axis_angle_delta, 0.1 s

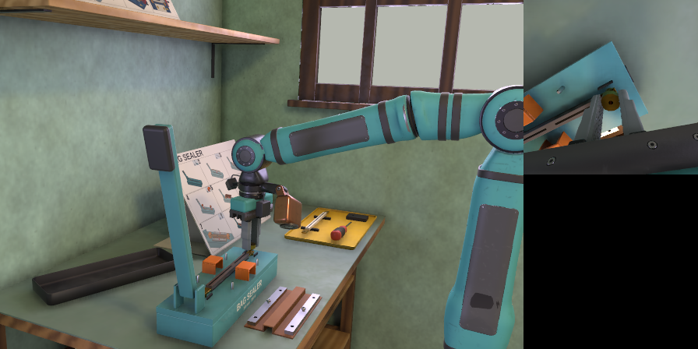R 539 125 890, 1 0 -100, 3 -100 0, 22. Camera -184 1004 1305, 61 -77 -21, -78 -63 3

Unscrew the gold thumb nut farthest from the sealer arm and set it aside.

position: 0.2 0.1 0.3; rotation: 0.49 -0.28 -0.83 0.1; gripper: 0.0
